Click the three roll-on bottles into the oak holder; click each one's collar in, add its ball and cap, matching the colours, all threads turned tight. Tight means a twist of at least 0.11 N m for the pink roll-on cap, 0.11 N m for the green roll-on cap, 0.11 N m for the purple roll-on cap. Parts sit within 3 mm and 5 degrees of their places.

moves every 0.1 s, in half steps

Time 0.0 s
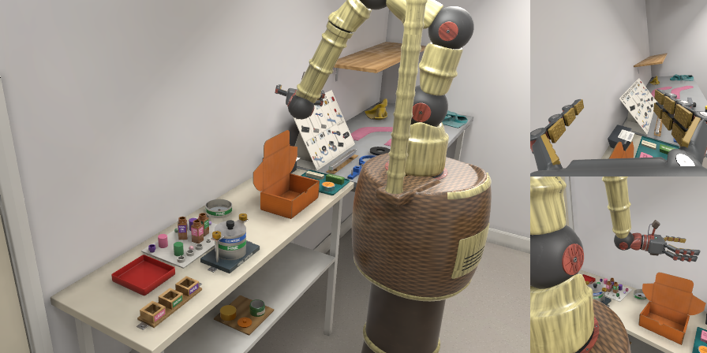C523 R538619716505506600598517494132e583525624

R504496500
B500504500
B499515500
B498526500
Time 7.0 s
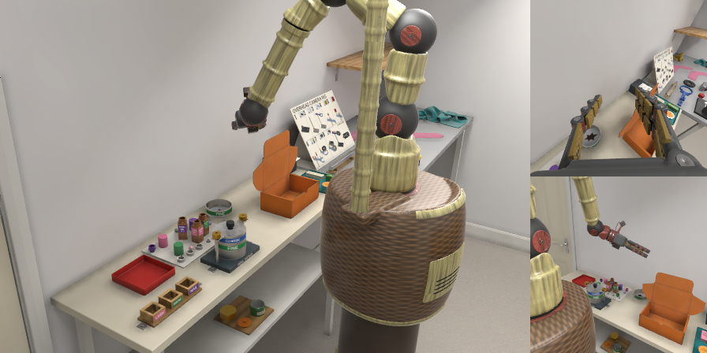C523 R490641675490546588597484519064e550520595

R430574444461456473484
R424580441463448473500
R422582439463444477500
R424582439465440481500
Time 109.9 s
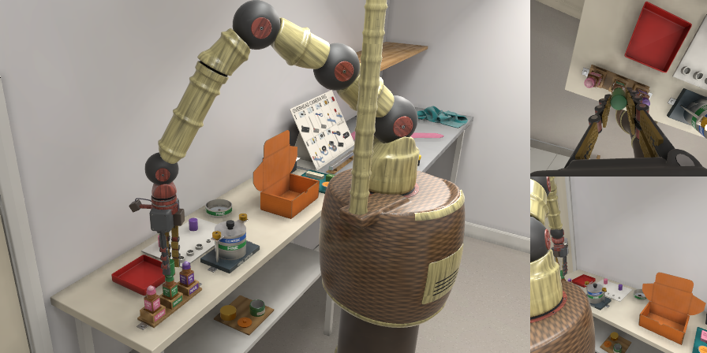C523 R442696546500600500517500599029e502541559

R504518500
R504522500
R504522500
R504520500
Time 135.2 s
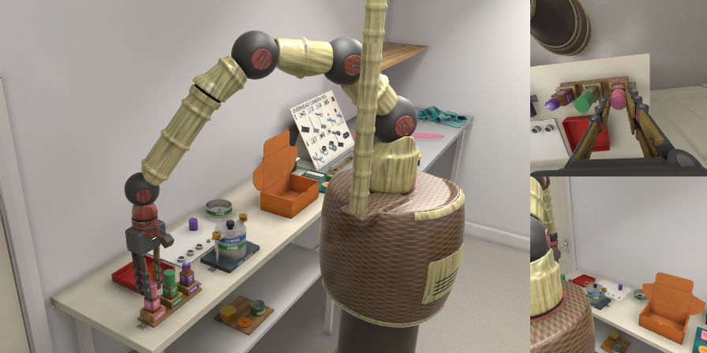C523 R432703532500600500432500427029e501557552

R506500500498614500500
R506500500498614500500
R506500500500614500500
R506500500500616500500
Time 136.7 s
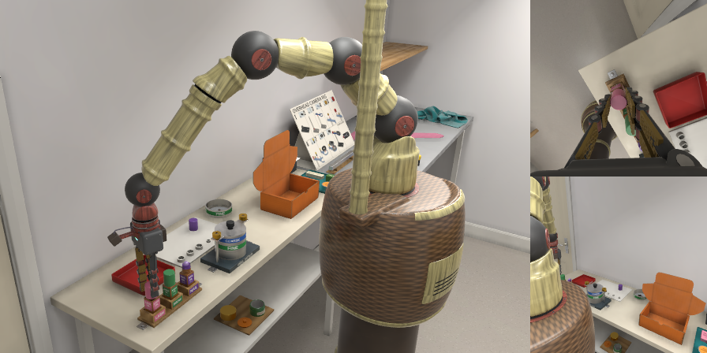C523 R432703531500600500445500583029e501557552

R504496500500494500500
R504496500500458500500
R502496498500418500500
R502494498500394500500
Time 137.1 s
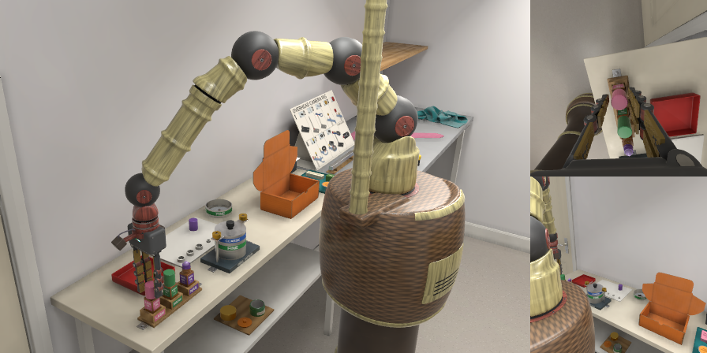C523 R432703531500600500418500557040e501557552

R502496500500390500500
R502496500500390500500
R502496500500390500500
R502496500500388500500
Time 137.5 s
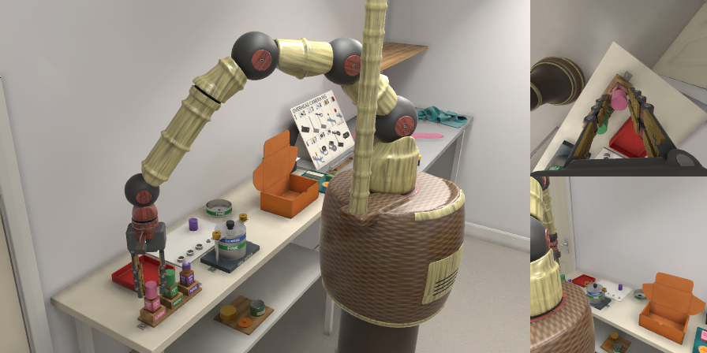C523 R432703531500600500401501483040e501557552

R502496500500388500500
R504496502500390500500
R504496500498390500500
R502496500498390500500
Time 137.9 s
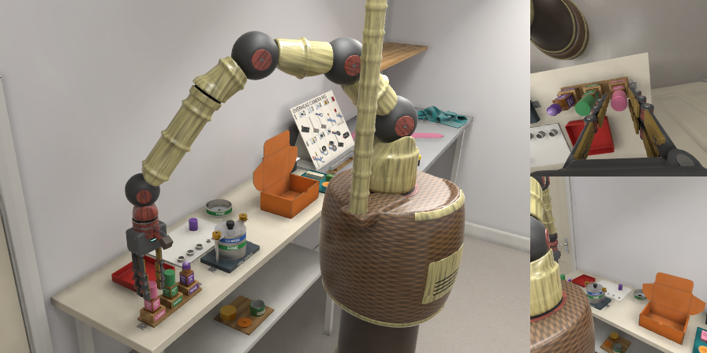C523 R432704531500600500442500418040e501557552

R502496500500390500500
R502496500500390500500
R504496500500390500500
R502496500500390502500
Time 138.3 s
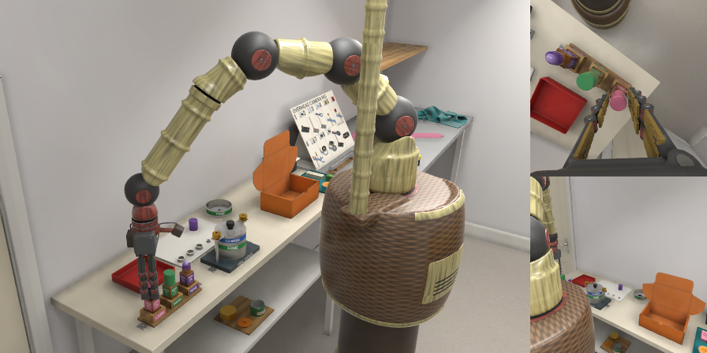C523 R432703531501600500516500401040e501557552

R504496500500388502500
R504496500500388500500
R502496500500390500460
R502496500500390500500
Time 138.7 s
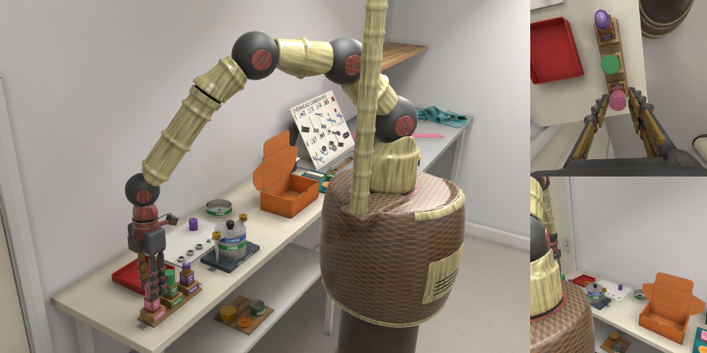C523 R432704531500600500581500442040e501557552

R502496500500396500500
R504496500500432500500
hold
R504496500
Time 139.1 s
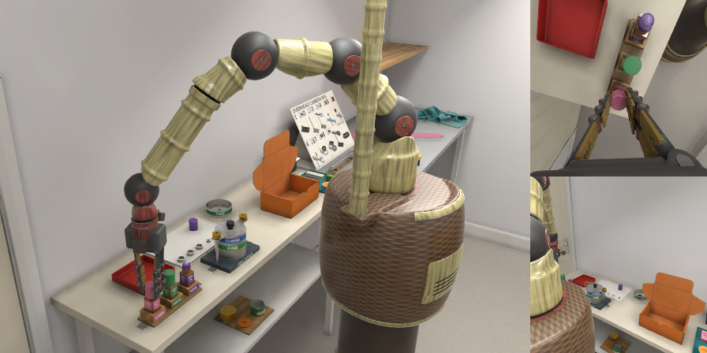C523 R432703531500600500598500478030e501557552

hold
hold
hold
hold
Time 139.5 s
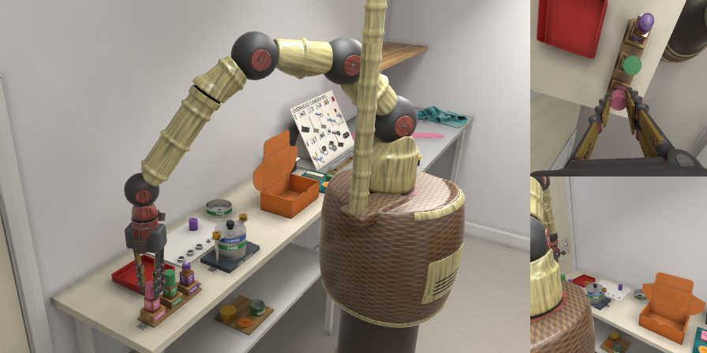C523 R432703531500600500598500478029e501557552

R506496500500508500500
R506496500500542500500
R506496500500580500500
R506496500500604500500
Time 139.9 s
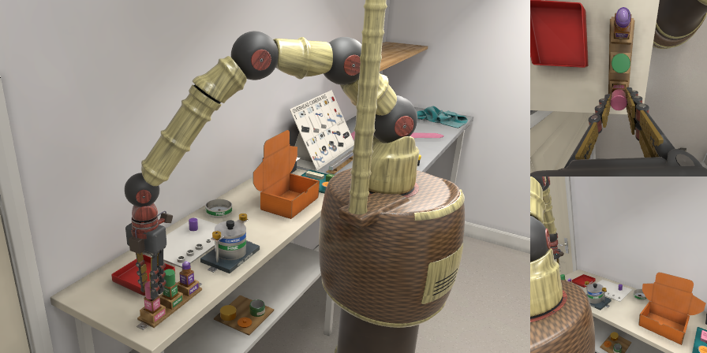C523 R432704531500600500584500445029e501557552

R506496500500608500500
R506496500500610500500
R506496500500610500500
R506496500500610500500
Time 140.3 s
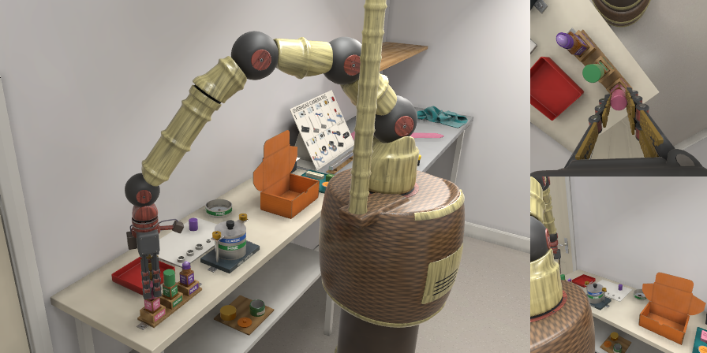C523 R432704531500600500523500403029e501557552

R506496500500608500500
R506496500500608500500
R506496500500608500500
R506496500500610500500
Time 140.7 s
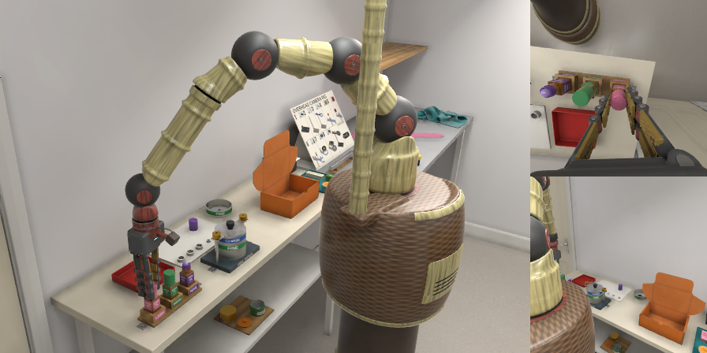C523 R432704531500600500451500413029e501557552

R506496500500610500500
R504496500500610498500
R504496500500608498500
R506496500500608500500
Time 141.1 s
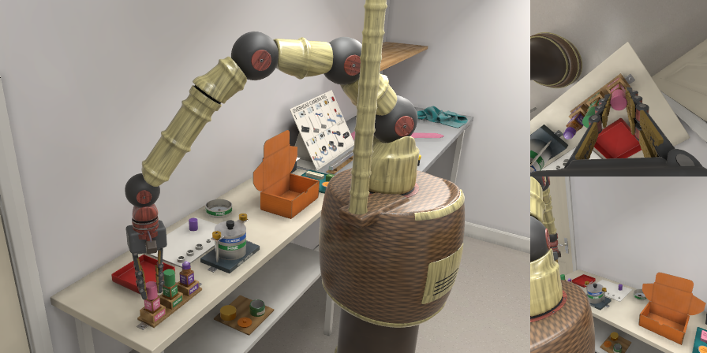C523 R432704531500600500404500471029e501557552

R506496500500608500500
R504496500500608498500
R504496500500604498500
R506496500500588500500
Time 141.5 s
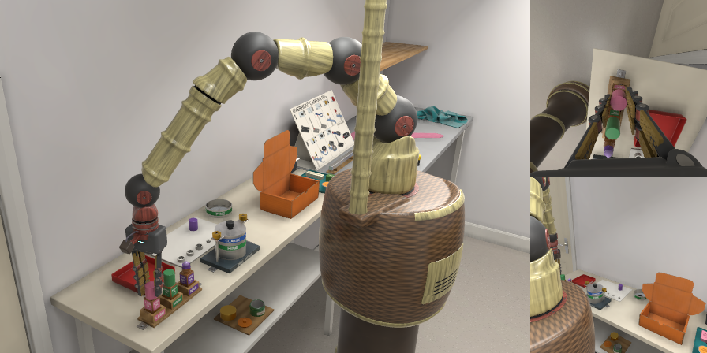C523 R432704531500600500410500543029e501557552

R506496500500572500500
R504496500500562498500
R504496500500556498500
R506496500500536500500
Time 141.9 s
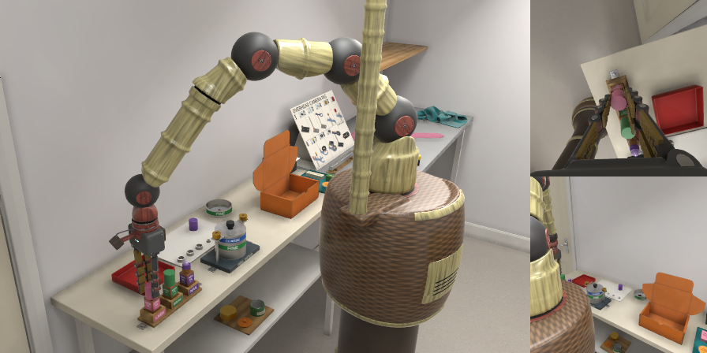C523 R432704531500600500435500576029e501557552

R506496500500516500500
hold
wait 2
R506496500500500498514
hold
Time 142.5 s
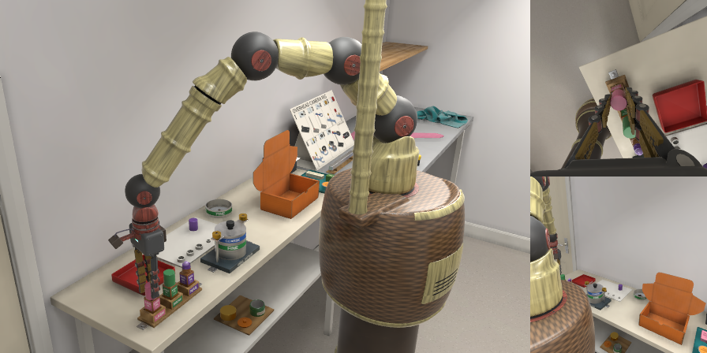C523 R432704531500600500437500578029e501557552

hold
hold
hold
R502496500
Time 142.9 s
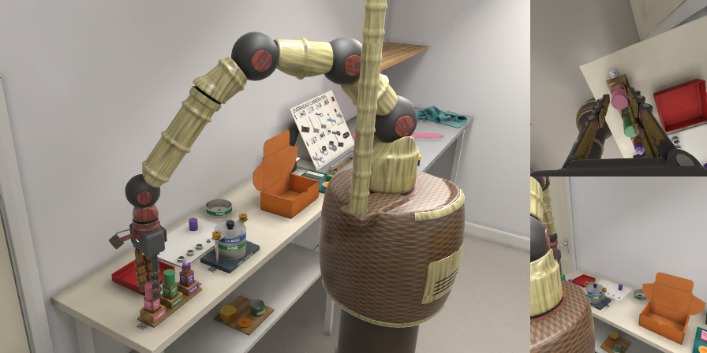C523 R432704531500600500437500578037e501557552

hold
hold
R502492502
R504468504498498502500
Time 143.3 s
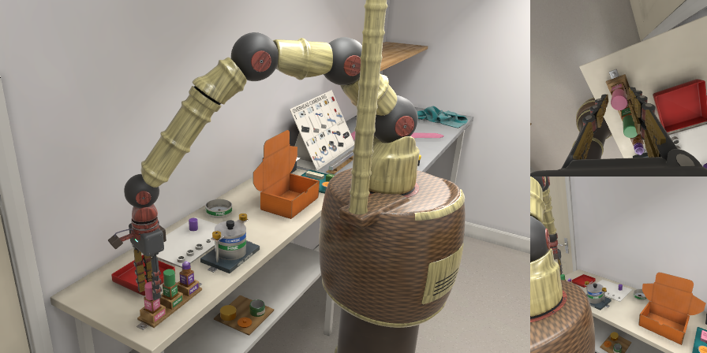C523 R432704531501600500437500578043e501557552

R504442508496494504500
R505438532491482514500
R510452558483470523500
R511464574479464527500
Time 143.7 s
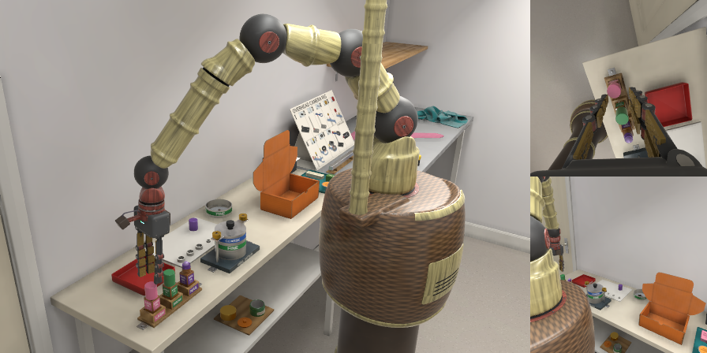C523 R433694537492599493429499570043e507546559

R507470572481464529500
R506478568487466528500
R508484566489466530500
R508484568491464530503
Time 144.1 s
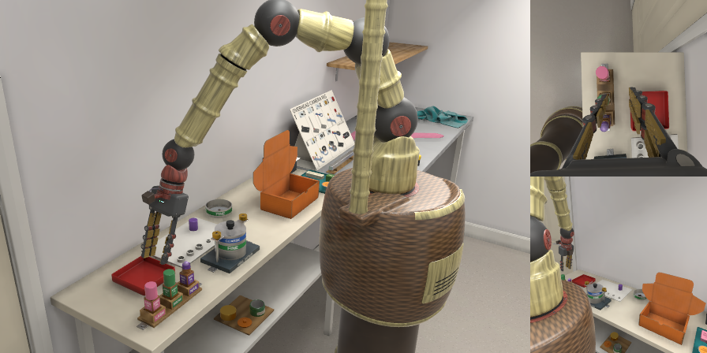C523 R433689551475594478415490551043e516541572

R511484580495460534500
R511482590499458536500
R514486602505454538500
R516490612515450537500
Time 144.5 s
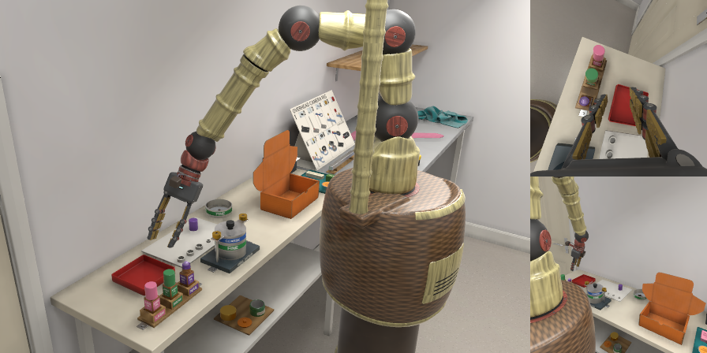C523 R435686570461586467409468526046e531547585

R516494621527448535500
R515496630537446533500e530520547
R517500631543444528500
R517508633547444520500
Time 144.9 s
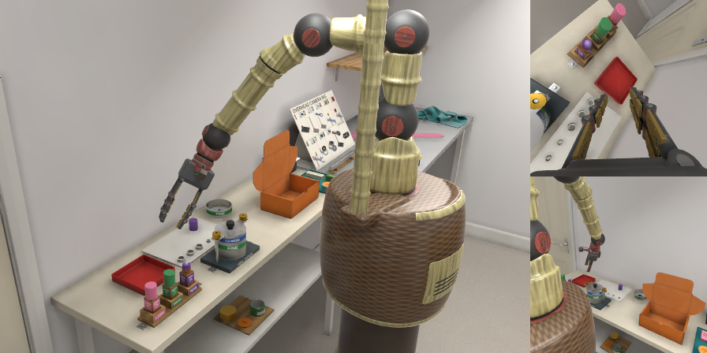C523 R438686596453583470418446482046e540552595

R517516633548444510500
R517528631550444498500
R516540625549442484500
R516548619545442472500
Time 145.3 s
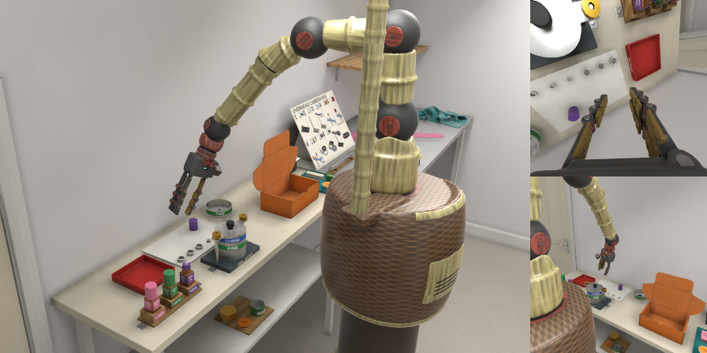C523 R441692622463591481435459435046e535555605

R514556616543444464500
R516562614539444459500
R516562604533448459500
R515558572523464471500
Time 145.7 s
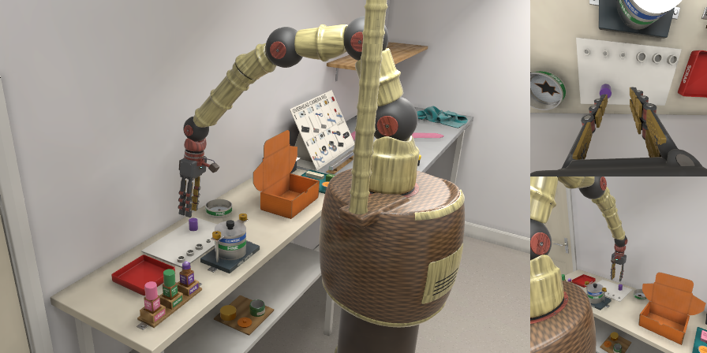C523 R444704646493600495461493408046e520565615

R509550534513482486500
R506526508
hold
R502496498502500500500
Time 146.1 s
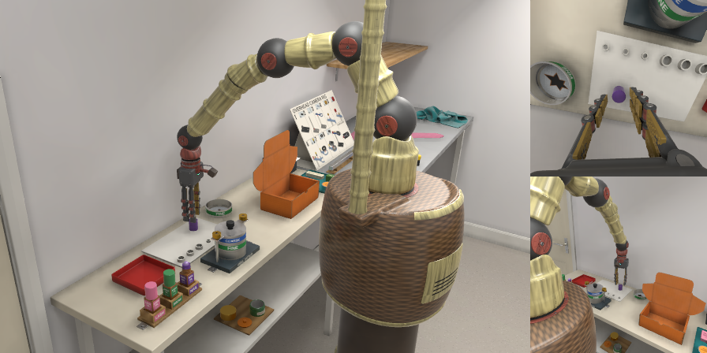C523 R445711650500600500468500405046e516571616

hold
hold
hold
R500514500
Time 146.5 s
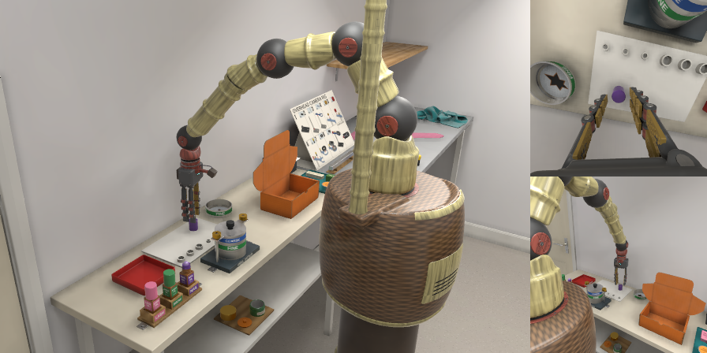C523 R445712650500600501468501405046e515571616

R500532502498500502500
R500540500
R500530502
R502516500
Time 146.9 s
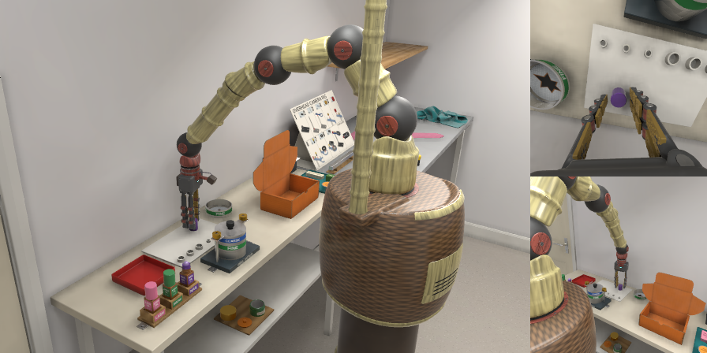C523 R444719651500600500468500405046e513576617

hold
hold
R504494498500500500460
R504496500500500500460
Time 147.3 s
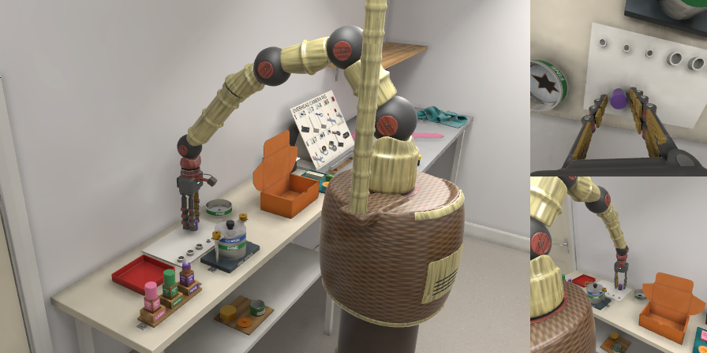C523 R445720650500600500468500405046e513577617

R502498500500500500460
hold
R502496500500500500460
R504494500500500500463
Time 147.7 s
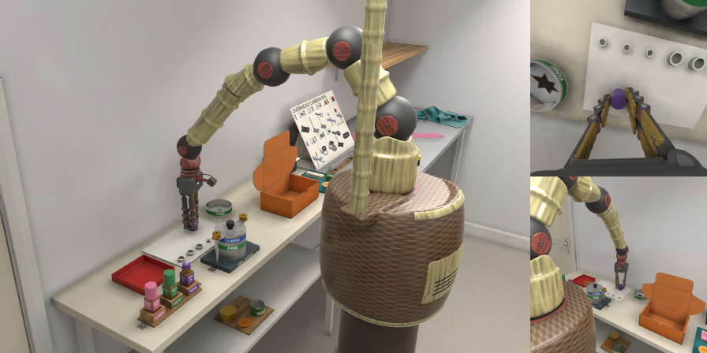C523 R444720651500600500468500405032e513577618

hold
hold
hold
hold
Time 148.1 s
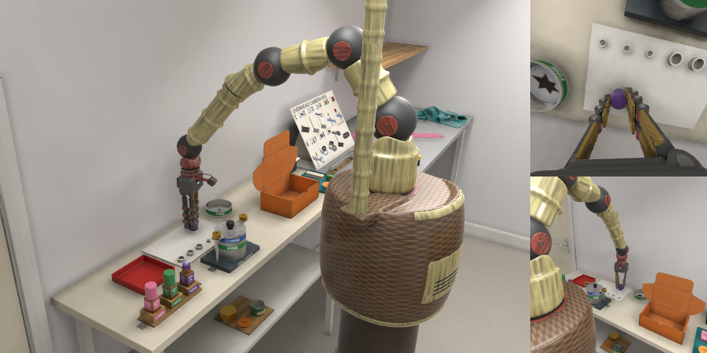C523 R445720651500600500468500405029e513577618

hold
hold
R502468498500498502500
R504440494504494502500
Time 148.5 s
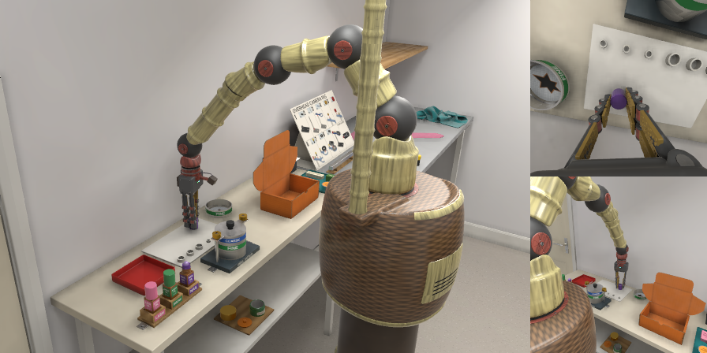C523 R444717650499600500469500405029e514576617

R503422474516472507500
R508430450528450511500
R508448434540434513500
R507466428546428510500
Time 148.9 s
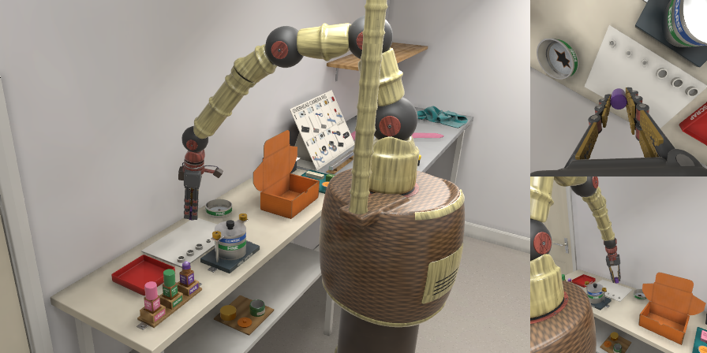C523 R445704640488597520504520402029e521561605

R505480426548426504500
R505480426548426498500
R507478426546426492500e536506431
R509476422542424487500
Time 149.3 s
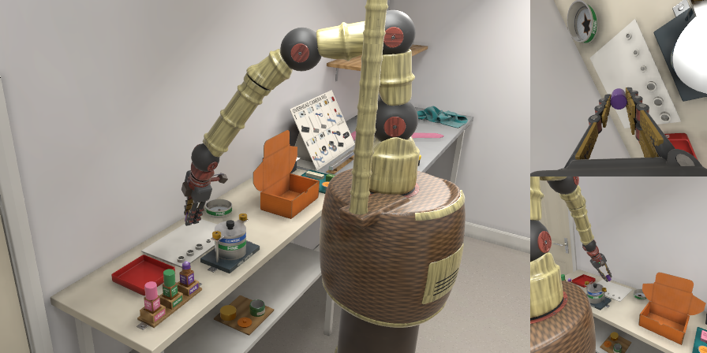C523 R446701625474587541551548429029e531560589

R509476418537424481500
R507476416533424475500
R509478416529424471500
R509476414525422467500
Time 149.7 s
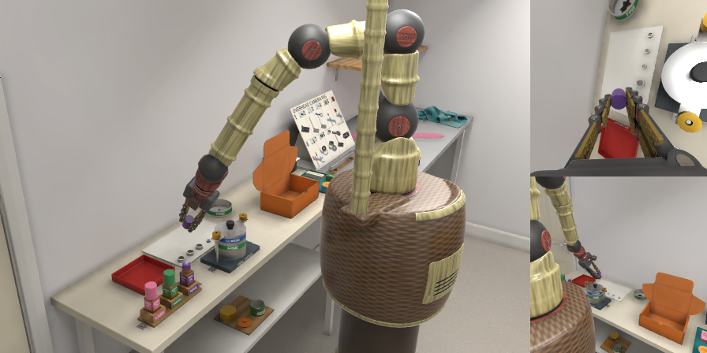C523 R447697607466583544586547479029e534556579

R511476414523422465500
R511476414521422463500
R511478414515424461500
R509478416509426458500
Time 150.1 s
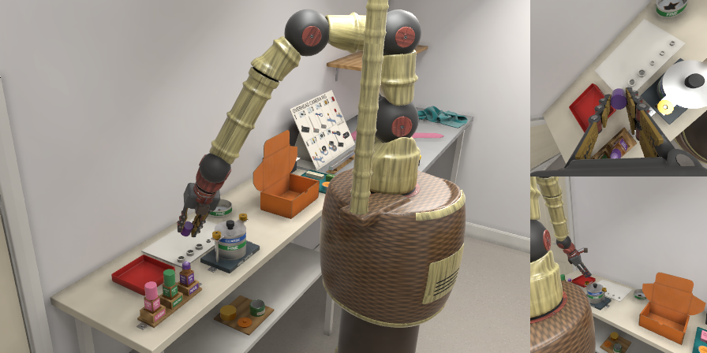C523 R449692590466587537592522534029e532547572

R509480424503432458500
R508482432499436460500
R508484442493442464500
R508484448489448468500
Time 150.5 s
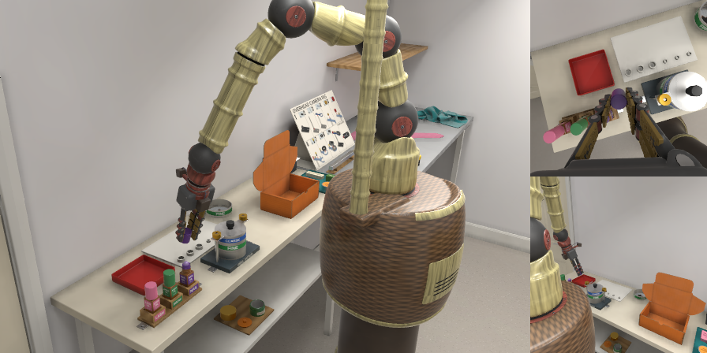C523 R450689576478595523571500571029e522536568

R508486452489452468500
R508490452487454470500
R506496450483452473500
R506502452481452475500
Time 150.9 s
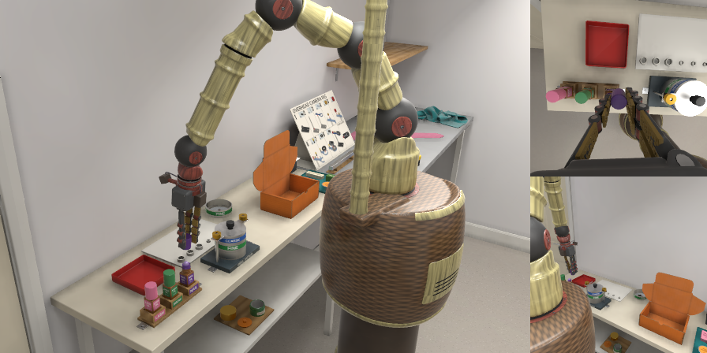C523 R451688565492599509542495591029e515531568

R505514458483460479500
R505534472488472486500
R504536486492486492500
R502520496
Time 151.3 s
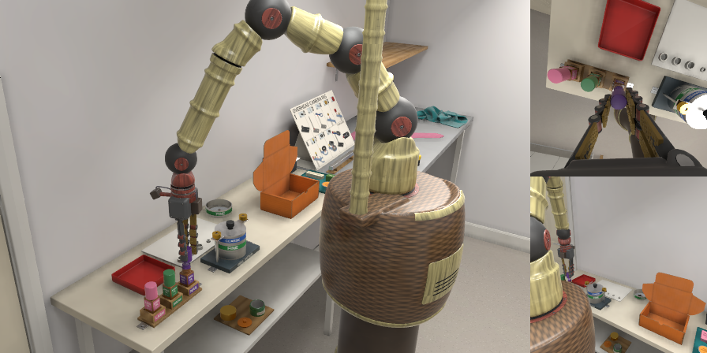C523 R452695560501600501525499597029e509536567

R502500500498500500500
hold
hold
R500502502
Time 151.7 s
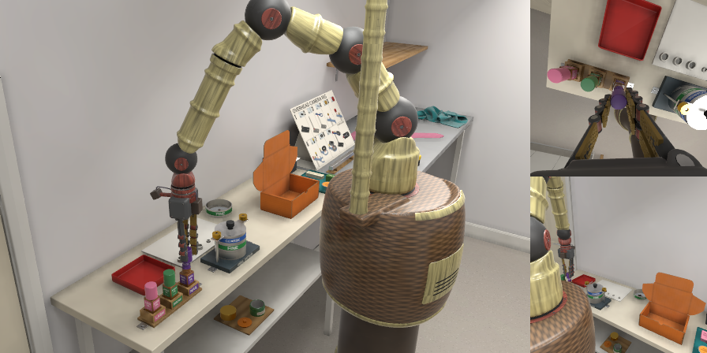C523 R452694560501600500525500597029e509537568

R500506502
R500514502
R502518500
R504522500
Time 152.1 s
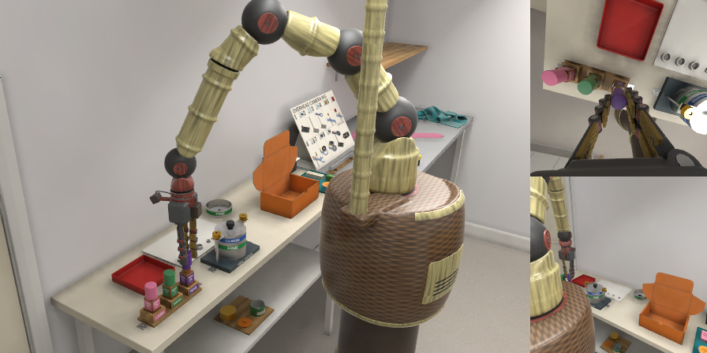C523 R451698561501600500525499597029e507539568

R502520500
R504520500
R504518500
R504510500
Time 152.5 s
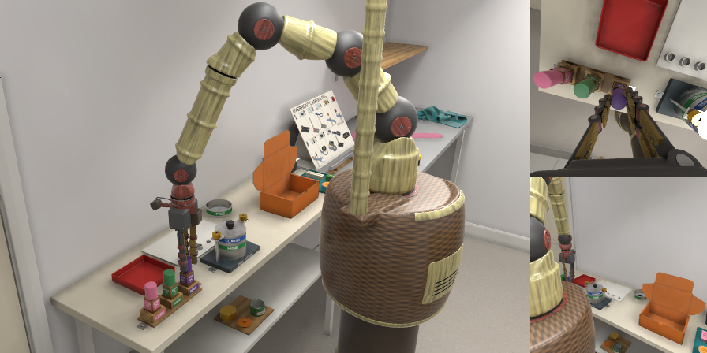C523 R451703560501600500525500597029e505543567

hold
hold
R504502500502544500500
R504502500502588502500
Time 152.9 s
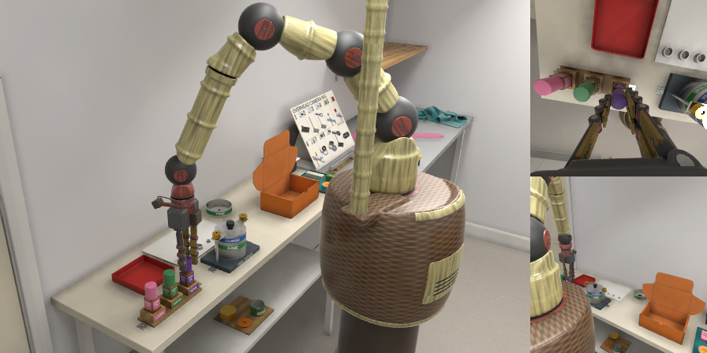C523 R451703560501600500535500594029e504543567

R504502500502612502500
R504500500502614500500
R504500500502614500500
R504500502502614500500
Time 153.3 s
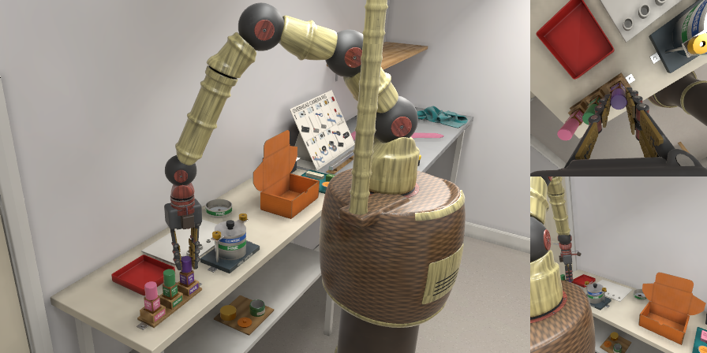C523 R451703560500600500595500533029e505543567

R504500502502616500500
R504500502502616500500
R506500502502614498500
R506500502502614498500
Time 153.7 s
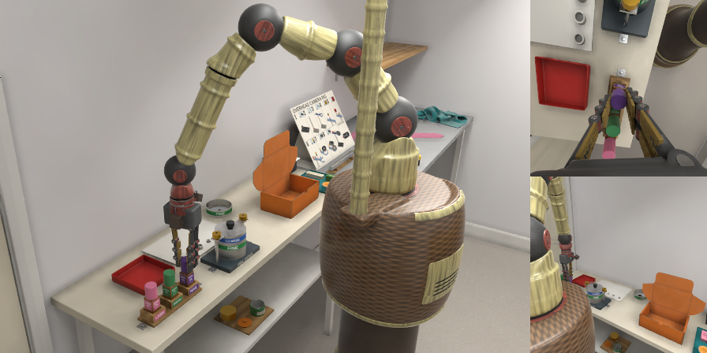C523 R450703560501600500589500455029e505543567

R506500502502614498500
R506500502500614498500
R508500502500614498500
R508500502500616498500
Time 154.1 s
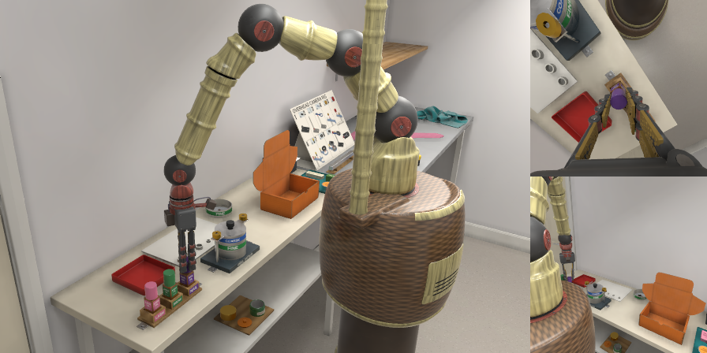C523 R450703561500600500530500405029e505543568

R508500502500616498500
R508500502500614498500
R508500500500614498500
R508500500500614498500
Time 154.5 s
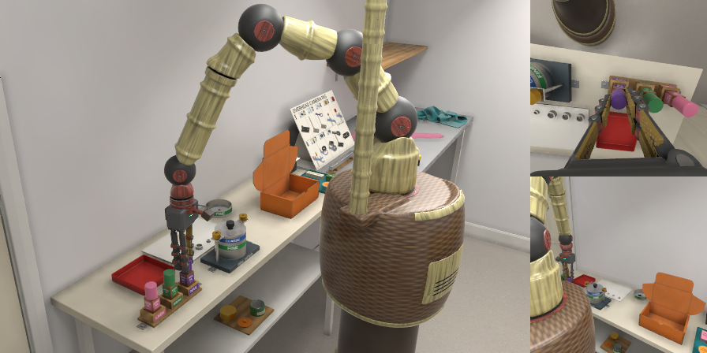C523 R450703561500600500452500412029e505544568

R508500500500614498500
R508500500500614498500
R508500500500616500500
R508500498500616500500
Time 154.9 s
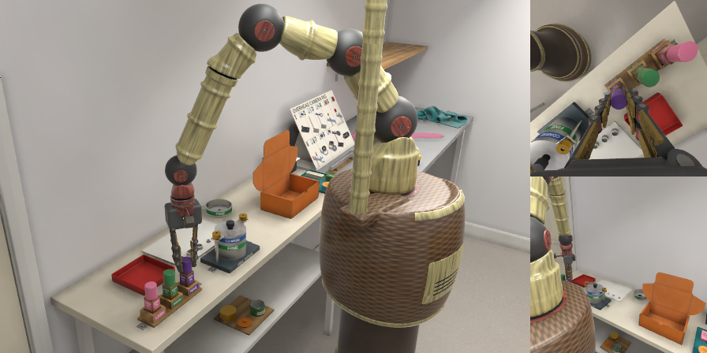C523 R451703561500600500404500474029e505544568

R508500498500614498500
R506500498500614498500
R506500498500614500500
R506500498500614500500
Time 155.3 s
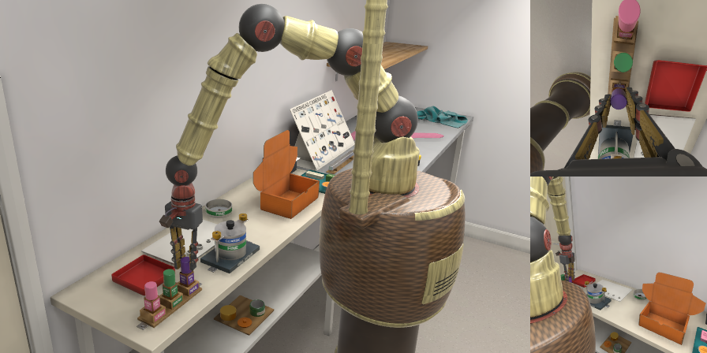C523 R451703561500600500409500542029e505544568

R506500498500614500500
R506500498500608500500
R504500498500570500500
R504500500500530500500
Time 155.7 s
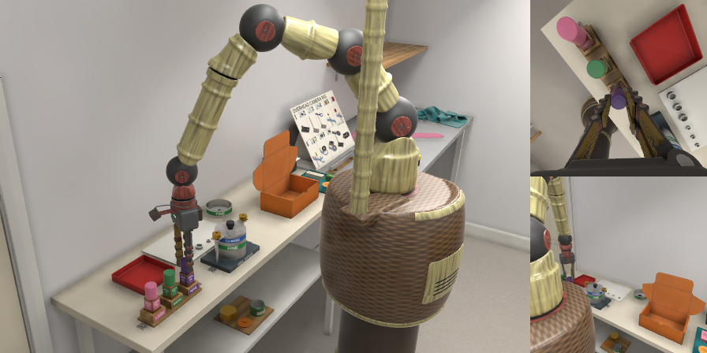C523 R451703561500600500456500590029e505544568

hold
hold
R504498500500500500511
R504496500
hold
